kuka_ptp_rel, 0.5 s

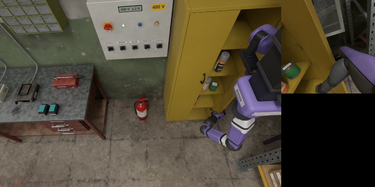R joints -37 -24 81 75 -20 105, 278 -149 824, 84 -15 -52, -18 -98 0, 93, tips 15 -10 122, 22 103 119, 4 105 123, -13 106 119, -28 101 99. Torso joints 409. Base. Camera -348 486 2236, 51 5 -86, -2 -100 -6

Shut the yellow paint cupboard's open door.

PTP_REL {A1 5.71, A2 4.37, A3 0.17, A4 -16.61, A5 8.72, A6 -8.99}
